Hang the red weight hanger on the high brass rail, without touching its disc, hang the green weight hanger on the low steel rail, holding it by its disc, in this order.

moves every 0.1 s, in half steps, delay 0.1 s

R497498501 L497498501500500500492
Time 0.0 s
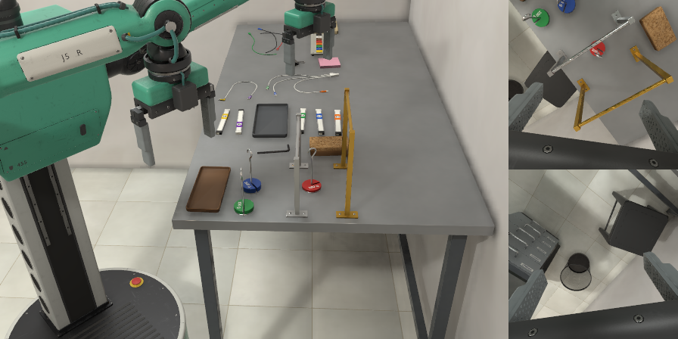C534 R463616438500600500574500567110e376576408 L524623532501600499574500567110e495595617

L497504501500494500500
L499514502500486500476e506516499
L502532504500472500500e508534503
L506550506500456500477e508540503
L509562508501446498500e504536505
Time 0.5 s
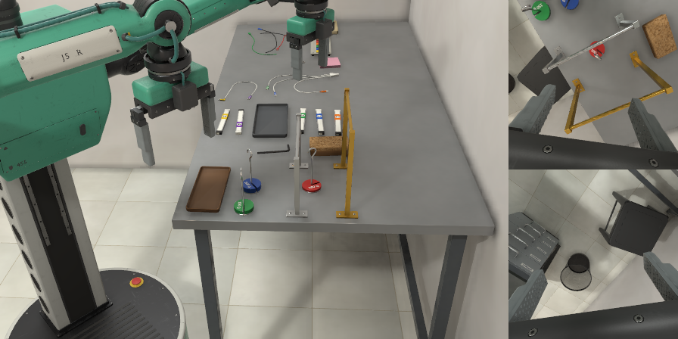C534 R463616438500600500574500567110e376575408 L525628532500600499563500577073e496598617

R496498500 L510568506501440498474e502538508
L510570506498438499500
R496498500 L509574508500438500493
L507576507500438500500
L507578507500436500500
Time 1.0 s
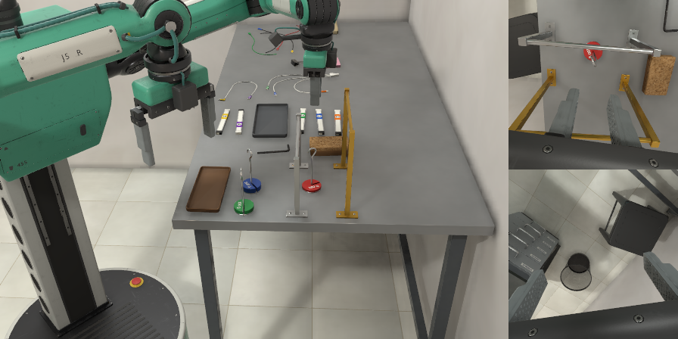C534 R463616438500600500574500567110e376576408 L529648534500600500513500599033e496608620

L507578507498440499500
L503580507498446499500
L498568506500460500500
L495548504500476500500
L494526501500488500500
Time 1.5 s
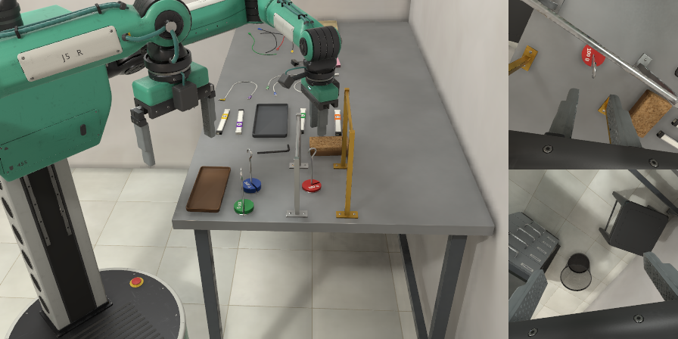C534 R463616438500600500574500567110e376576408 L530668536500600500467500594033e495613622

hold
L497500501
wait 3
L497496501
L494494501
hold
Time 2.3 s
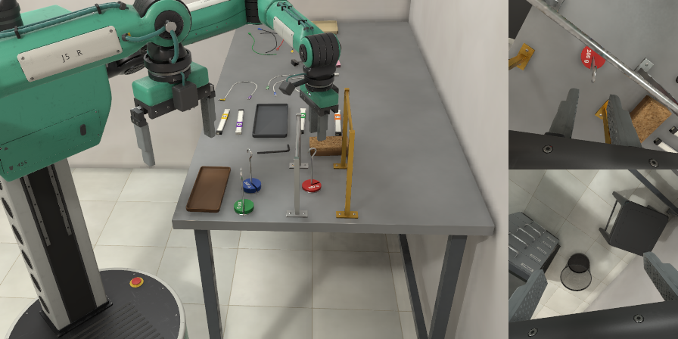C534 R463616438500600500574500567110e376576408 L530670536500600500464500593033e494614622

hold
hold
L498512499
L498530499498502499500
L500544500
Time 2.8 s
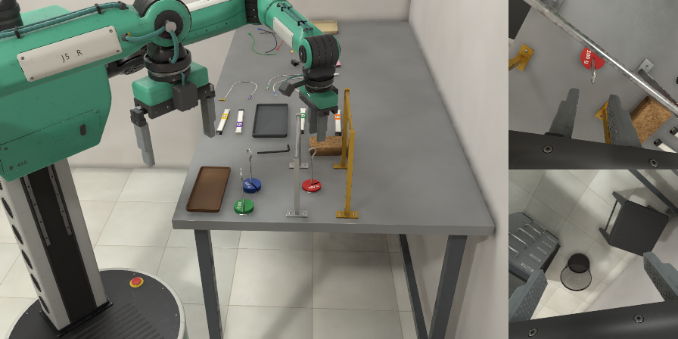C534 R463616438500600500574500567110e376576408 L530672536500600500464500593033e494614622

L500548500e507508493
L501542498e507506493
L498532499
L497520501
L497514501
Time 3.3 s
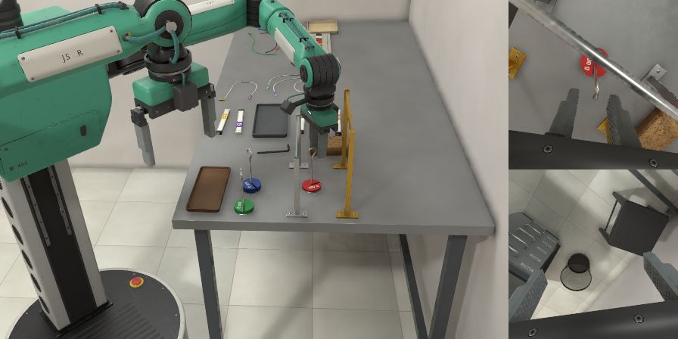C534 R463616438500600500574500567110e376576408 L531683535500600499464501593033e495616621

hold
hold
L497496501500500500467
hold
hold
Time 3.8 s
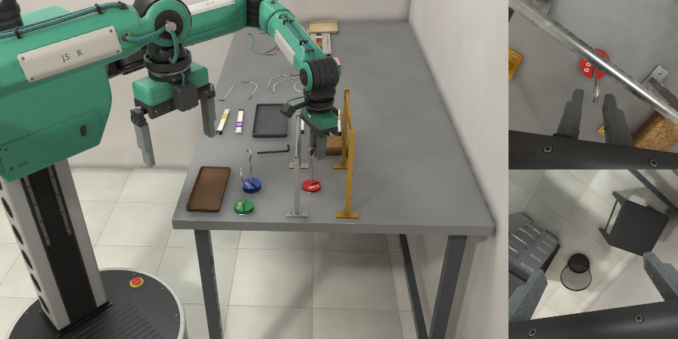C534 R463616438500600500574500567110e376576408 L531685535500600499464501593012e495616621

hold
hold
L497488501
L497476501
L497464498
L497458498
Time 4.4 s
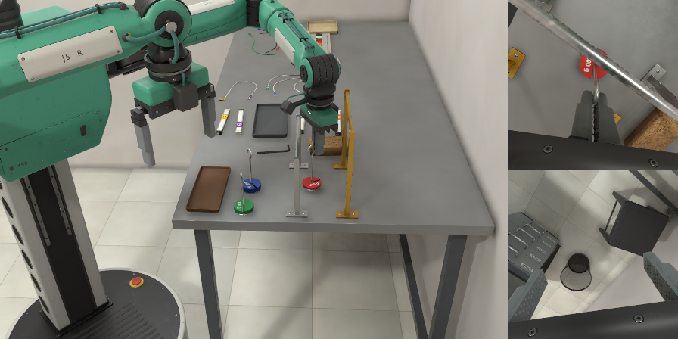C534 R463616438500600500574500567110e376576408 L531682536500600499464501593004e495616622

L497462501
L497472501
L497484501
hold
L497496501
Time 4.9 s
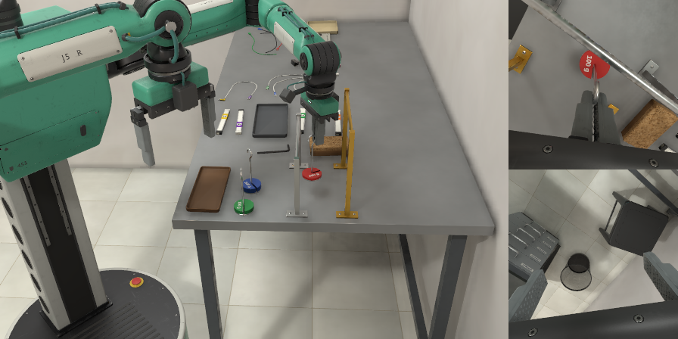C534 R463616438500600500574500567110e376576408 L531675535500600499464501593004e495616622

hold
L497494501
L498480499
L499460497500502500500
L505434496500506500500
L511414497500508500500
L517400496500508500500
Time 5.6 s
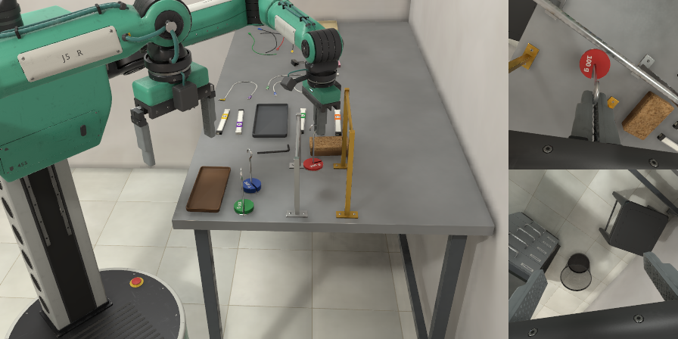C534 R463616438500600500574500567110e376576408 L532665535500600499467501594004e495615621

L515396495500510500500
L515394495501512498500
L514394497501512498500
L515392495500512500500
L520396494500512500500e514456466
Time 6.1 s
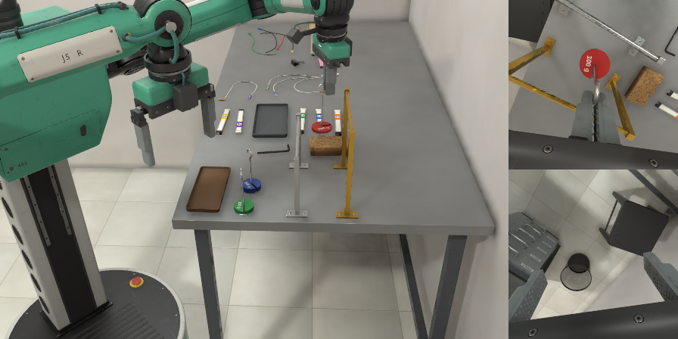C534 R463616438500600500574500567110e376576408 L536638534500600499477501597004e498609617

L540408492500514500500e517452458
L563426490501516498500e518450450
L583458488501516498500
L593488488499516497500
L587524489499516497500
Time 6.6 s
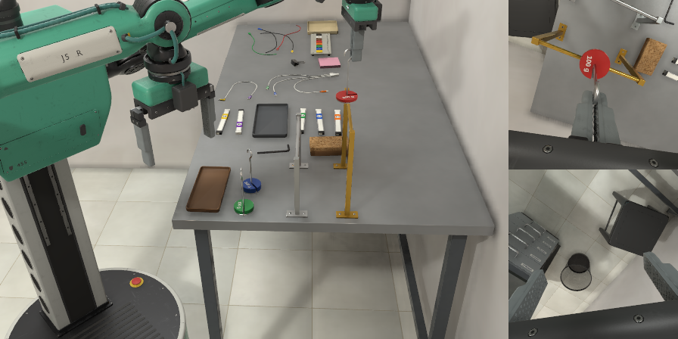C534 R463617438500600500574500567110e376576408 L552620532499600499490501600004e502597606

L572554491501516498500
L532580494501516498500
L492594497498516499500
L464592501498514499500e495534530
L454578502500512500500e492522528
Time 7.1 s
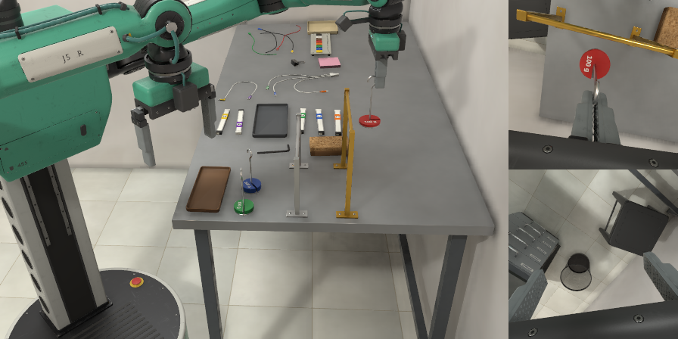C534 R463617438500600500574500567110e376576408 L562638530500600499505501600004e505600601

L460556501500508500500e494518520
L474534500
L486516500501502503500
hold
hold
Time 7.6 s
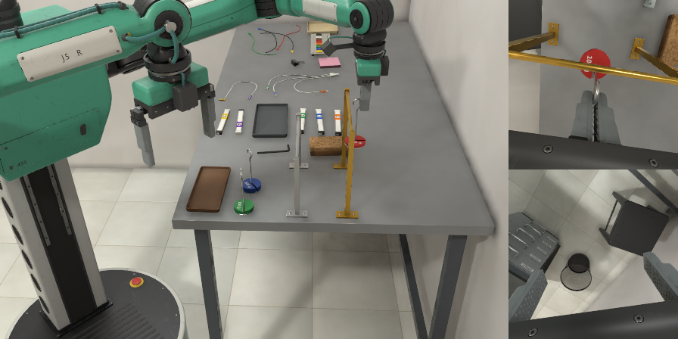C534 R463616438500600500574500567110e375576408 L556650530500600499510501599004e503605606

hold
L487502501
L480508502
L480512502
L485512502
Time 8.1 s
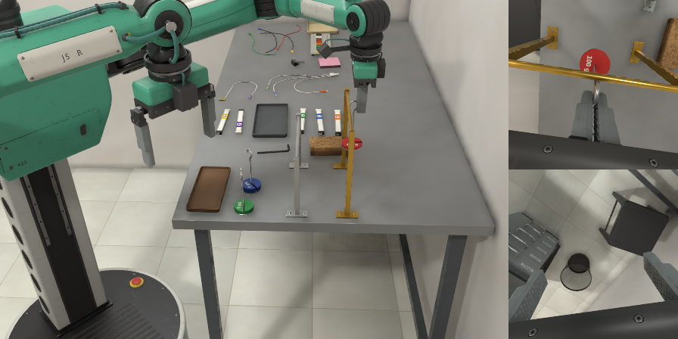C534 R463616438500600500574500567110e376576408 L554651530500600499510501599004e502606607

L487512501
L487510501
L490510501
L494510501
hold
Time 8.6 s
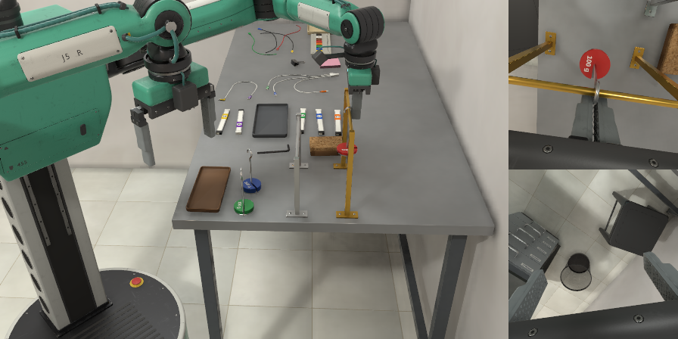C534 R463616438500600500574500567110e376576408 L551655530500600500510501599004e502607609

hold
hold
L497498501499500497525
L497494501
L496480500500500500500
L496462500
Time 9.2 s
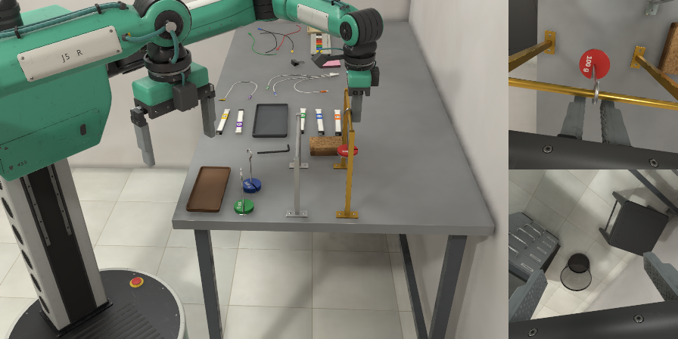C534 R463616438500600500574500567110e376576408 L551656530501600499510501599028e502608610

L498438499
L490424496502502501511
L454446483503514511500e505476482
L416484468505528522508
L401516462507534526500
